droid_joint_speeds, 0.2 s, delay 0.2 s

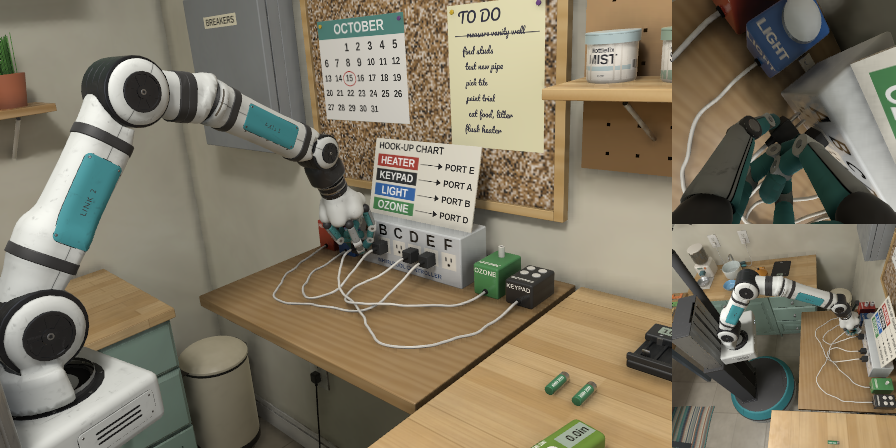R joints 9 29 91 2 37 91, 729 -105 65, 40 -5 -92, -20 -98 -4, 19, tips 0 -22 152, -20 7 93, 9 13 148, -9 13 147, 13 4 122. Torso joints 608. Camera -284 -790 522, 77 56 -32, 56 -82 -10

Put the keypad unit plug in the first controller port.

[0.00, 0.10, -0.15, 0.00, 0.05, 0.00, 0.97, 0.000, 0.025, -0.010, 0.000, 0.000, 0.000, 0.000, 0.000, 0.000, -0.005, 0.007, 0.001, 0.000, 0.000, 0.000, 0.000]
